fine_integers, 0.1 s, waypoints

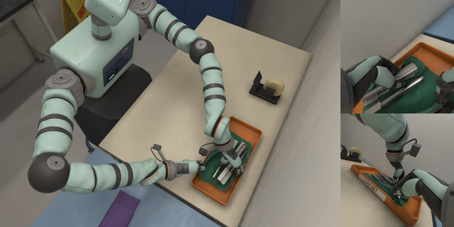R 580 -149 55, 27 59 -77, 82 28 50, 0, tips 9 41 104, 17 37 104, 1 43 108. L 668 -109 28, -6 -15 -99, -100 1 6, 28, tips 13 -27 105, 16 -69 106, 6 -67 104. Base. Camera 654 -457 883, -28 44 -85, 85 52 -1
57972,-14888,5463,-15194,-24358,-10369,0,921,4090,10388,1702,3696,10351,63,4336,10775,66842,-10902,2787,21110,-21150,1001,2847,1287,-2695,10503,1564,-6909,10562,564,-6696,10416,0,0,0

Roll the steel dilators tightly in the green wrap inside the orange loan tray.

58027,-14849,5487,-15193,-24356,-10374,0,1441,5620,9781,1623,2825,9909,390,3221,10173,66793,-10955,2686,21083,-21146,985,3086,1345,-2863,10469,1518,-7110,10562,612,-7355,10522,-8,26,1
